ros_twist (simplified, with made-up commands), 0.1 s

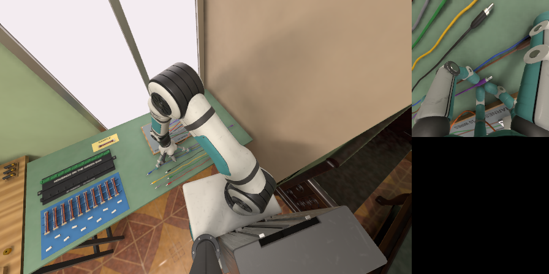R 427 258 1, -5 -4 -100, 97 23 -6, 16, tips 0 -16 133, 113 -37 129, 9 13 133, -9 13 133, -110 -36 132. Base. Camera 8 169 832, 50 -16 -85, -29 -96 0

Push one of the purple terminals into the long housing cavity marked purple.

twist: {linear: {x: 0.000, y: 0.000, z: 0.000}, angular: {x: 0.00, y: 0.00, z: 0.00}}
gripper: {position: 0.017}
thumb: {thumb_x: 0.000, thumb_y: 0.000, thumb_z: 0.000}
index: {index_x: -0.011, index_y: -0.001, index_z: 0.008}
middle: {middle_x: 0.000, middle_y: 0.000, middle_z: 0.000}
ring: {ring_x: 0.000, ring_y: 0.000, ring_z: 0.000}
little: {little_x: 0.000, little_y: 0.000, little_z: 0.000}
cmd_vel: {linear: {x: 0.000, y: 0.000}, angular: {z: 0.00}}
